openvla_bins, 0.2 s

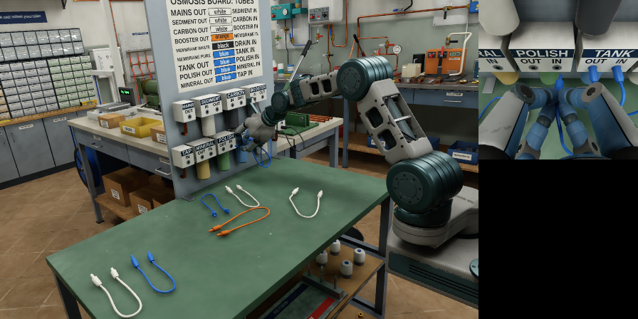R 18 -55 1246, -48 47 74, 87 38 32, 1, tips 0 -11 157, 12 0 157, 0 9 160, -12 0 159. Base. Camera 538, -8 -94 -34

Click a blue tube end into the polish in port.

126 128 129 134 120 134 0 128 128 128 128 128 128 128 128 128 128 128 128 128 128 128
